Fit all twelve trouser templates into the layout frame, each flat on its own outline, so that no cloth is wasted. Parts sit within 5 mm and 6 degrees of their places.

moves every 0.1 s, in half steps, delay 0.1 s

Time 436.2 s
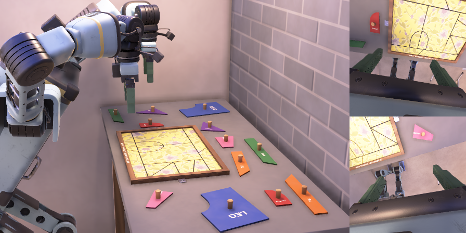C519 R470608592500600500515500401110e418562536 L479611683500600500515500401110e442576748

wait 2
R500502500e501496498 L500502500e499498502
Re501490498 Le501494503
Re502484496 Le500490504
R500502500e502482496 Le500486504
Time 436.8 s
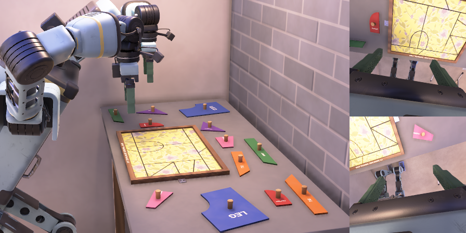C519 R470608592501600500515500401110e418560535 L479611683500600500515500401110e443574748

Re503478497 Le500484504
Re503474497 L500502500e500480504
R500502500e504472495 L500502500e500478504
Re504470495 Le500478504
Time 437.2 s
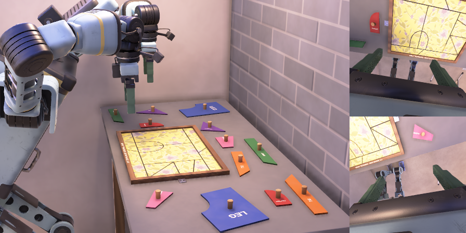C519 R471608592500600500515500401110e418554535 L479611683500600500515500401110e442570749

Re503468497 Le500478504
Re505468498 Le500476504
Re506468496 Le501476503
Re505466498 Le501474503
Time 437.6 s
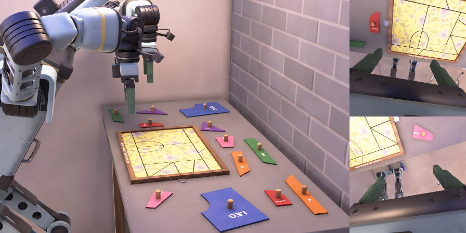C519 R471608592500600500515500401110e419547534 L479611683500600500515500401110e442565750

Re504466500 Le499474502
Re506468501 Le499478502
R500498500e504472500 Le499480502
Re504476500 L500498500e500482500
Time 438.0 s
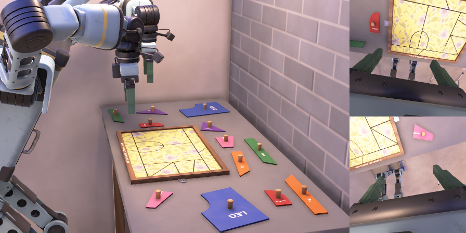C519 R471608592500600500515500401110e421540534 L479611683500600500515500401110e442560751

Re503482499 Le500486500
R498498499 L500498500
hold
R500498500
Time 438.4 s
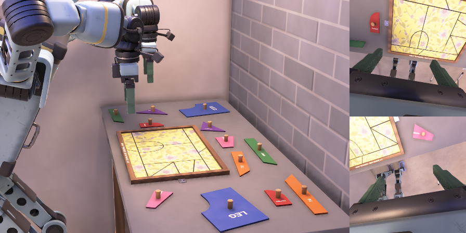C519 R470608592500600500515500401110e421538534 L479611683500600500515500401110e442558751

hold
hold
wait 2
R502498496
R502498490501500498500e493498495
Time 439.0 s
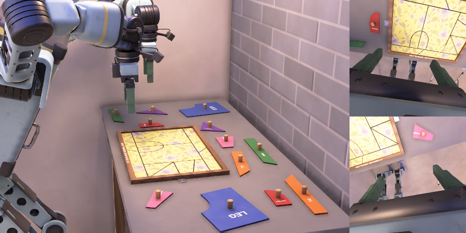C519 R471608592500600500515500401110e421538534 L479611683500600500515500401110e442558751

R503498482e489500491
R505496474501502498500e484504487
R507498468502502496500e479510482
R508496462502500494500e474512480
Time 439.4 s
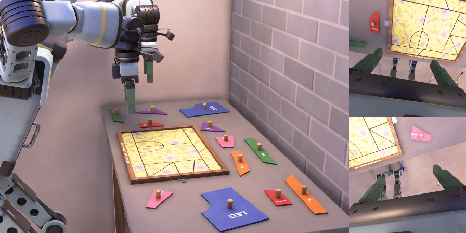C519 R471607587502600501514501401110e418539531 L479611683500600500515500401110e442558751

R508498456502500496500e473516477
R508498451502500496500e470520474
R505502448502500494500e469526471
R504506445502500494500e465530470
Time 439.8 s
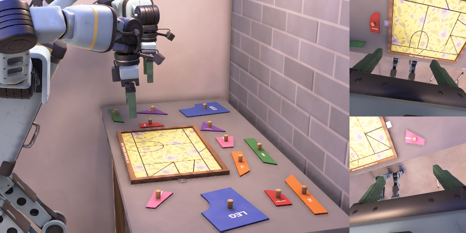C519 R473607578505600503515502401110e411544525 L479611683500600500515500401110e442558751

R502510444504498495500e467534470
R502514444504496495500e469540471
R502518446506494496500e472546470
R499526452505492498500
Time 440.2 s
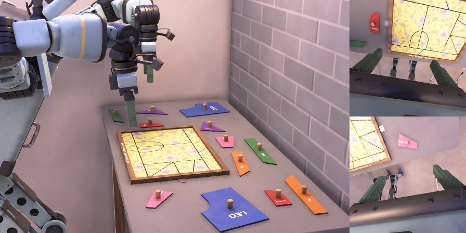C519 R474610564509599508517506402110e404553519 L479611683500600500515500401110e442558751

R499530456505490498500
R501536461505488498500e486558477
R502540470506486501500e492564477
R504544480506482501500e500564480
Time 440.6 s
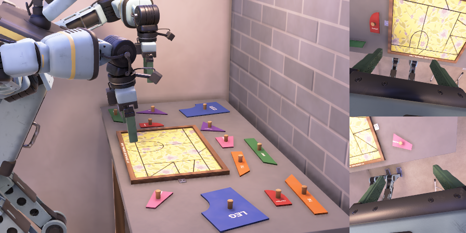C519 R474616557510599512525510404110e401565513 L479611683500600500515500401110e442558751

R507546488504478500500e507564483
R509548495504476500500e514562489
R511548505504474500500e518558493
R512548512503470499500e526558496
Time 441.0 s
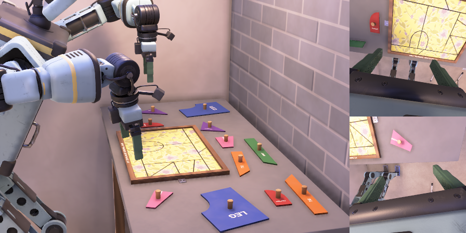C519 R476628555507598519543514411110e403578511 L479611683500600500515500401110e442558751

R516544518501468498500e533554499
R518540523500468500500
R517538527498468499500
R519534528496466498500
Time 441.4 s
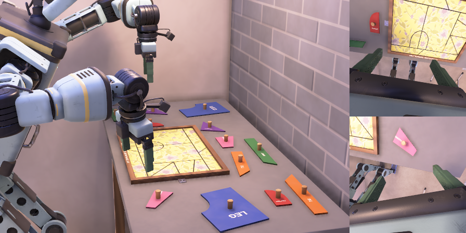C519 R479635559503598520561514422110e411588511 L479611683500600500515500401110e442558751

R520528528494466498500e545528511
R522524529493466497500e546518514
R521518527493468497500e544508515
R519516526492470499500e543508516
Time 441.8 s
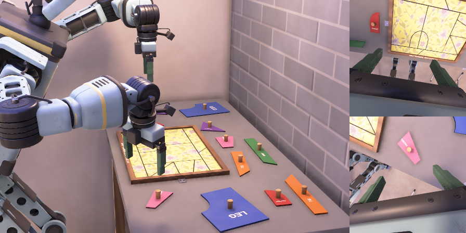C519 R484641565500599516579510439110e420593514 L479611683500600500515500401110e442558751

R518512523490470498500e539500515
R517510521490472498500e537498516
R517506516490476498500e531496514
R514504513490478498500e530494515
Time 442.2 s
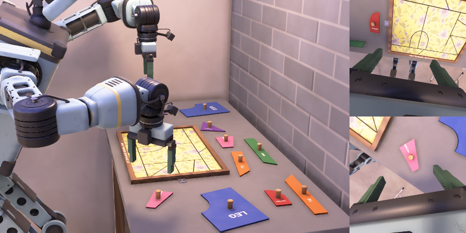C519 R488644570499600508591505458110e428592518 L479611683500600500515500401110e442558751

R513502510490480498500e525496513
R511500509493484497500e519494511
R510500507494488498500e516494509
R507498503494490498500e514492508
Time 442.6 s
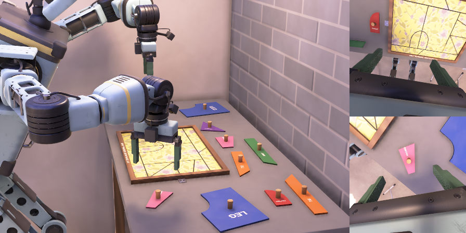C519 R490644572500600502595501469110e433591520 L479611683500600500515500401110e442558751

R506500502496494500500
hold
hold
hold
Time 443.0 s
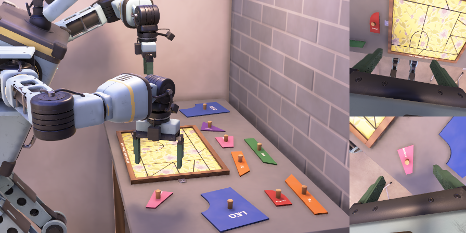C519 R491644572500600500596500473110e434591521 L479611683500600500515500401110e442558751

R498520499501500498460
R498542499501498498460
R497554501501498498460
R497554501501500498460
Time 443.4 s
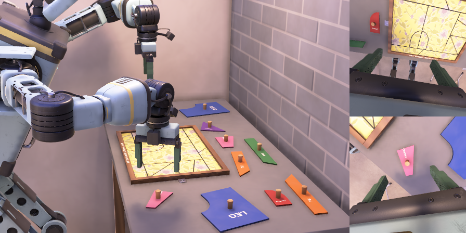C519 R491650572500600500596500473083e434592520 L479611683500600500515500401110e442558751

R498548499500500500460
R498536499500500500473
R500520500
hold
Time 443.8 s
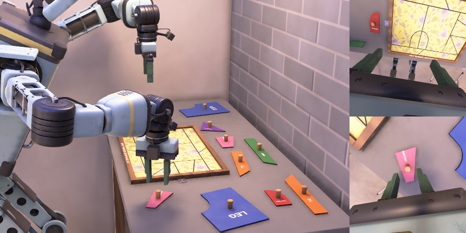C519 R491659572501600500596499473035e434595521 L479611683500600500515500401110e442558751

R500500500
hold
R500504500
R500520500
R500536500
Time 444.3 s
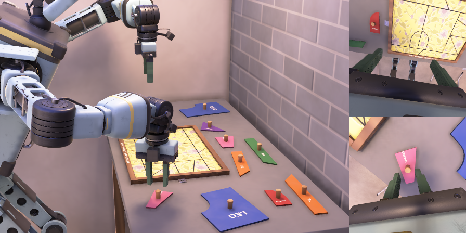C519 R491661572501600500596499473035e434595521 L479611683500600500515500401110e442558751

R499542502
R499538502
R500522500
hold
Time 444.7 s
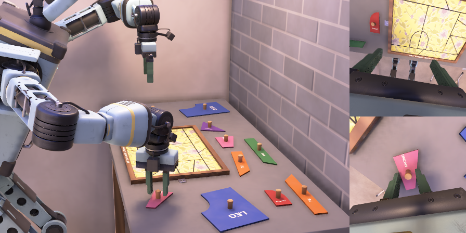C519 R491669572501600500596499473035e435597521 L479611683500600500515500401110e442558751

R500500500
hold
R500500500502500501466
hold
R500500500500500500500
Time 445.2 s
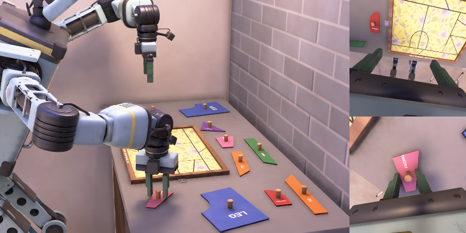C519 R491669572501600501596500473022e434597521 L479611683500600500515500401110e442558751

hold
R500496500
R502472501
R506448507500504500500
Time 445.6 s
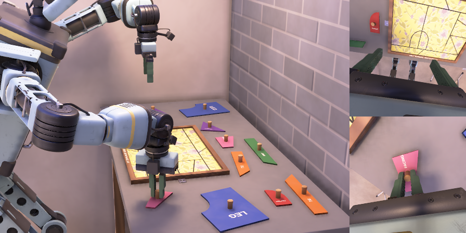C519 R491666572501600501596500473014e434597521 L479611683500600500515500401110e442558751

R516440522500518500500
R526446540500534500500e536484522
R530464546500554500500
R527484542500570500500
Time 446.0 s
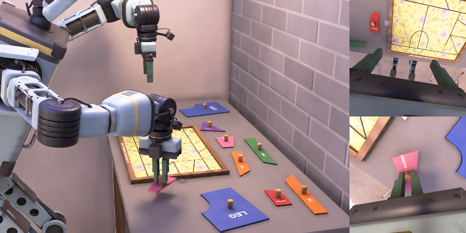C519 R495656578501600501590499457014e440594525 L479611683500600500515500401110e442558751

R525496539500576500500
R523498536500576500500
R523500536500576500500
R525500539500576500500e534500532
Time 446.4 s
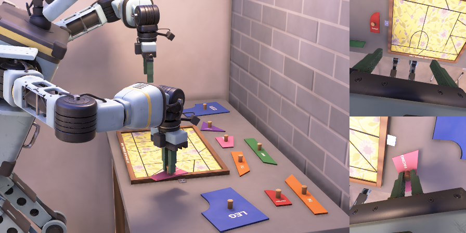C519 R500655586501600501554500416014e448596531 L479611683500600500515500401110e442558751

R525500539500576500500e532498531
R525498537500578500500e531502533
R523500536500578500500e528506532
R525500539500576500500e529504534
